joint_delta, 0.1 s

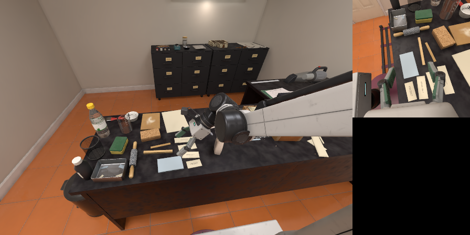R joints 4 2 137 38 90 90, 435 124 874, 5 62 -78, 100 -7 0, 88. Torso joints 152. Base. Camera 64 188 1338, 76 -11 -64, -14 -99 0

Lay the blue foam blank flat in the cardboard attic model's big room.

R486571596547523479500
